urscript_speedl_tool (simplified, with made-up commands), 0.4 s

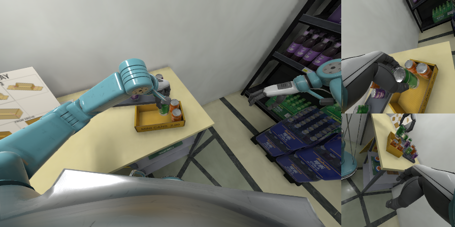R 431 427 339, 0 100 0, -94 0 34, 67, tips 15 6 125, 21 88 126, 4 88 125. L -34 378 325, 0 100 0, -37 0 -93, 45, tips 16 -15 125, 22 -76 125, 4 -75 125. Base. Camera 1419, 0 83 56, 100 0 0

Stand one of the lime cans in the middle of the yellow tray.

right: speedl(in_tool([0.000, 0.000, 0.000, 0.00, 0.00, 0.00]), a=5)
right: rq_move(77)
right: set_thumb([0.000, 0.000, 0.000])
right: set_index([0.000, 0.000, 0.000])
right: set_middle([0.000, 0.000, 0.000])
left: speedl(in_tool([0.011, 0.004, 0.043, 0.00, 0.00, 0.00]), a=5)
left: rq_move(175)
left: set_thumb([0.000, 0.000, 0.000])
left: set_index([0.000, 0.000, 0.000])
left: set_middle([0.000, 0.000, 0.000])
set_base([0.000, 0.000, 0.000])
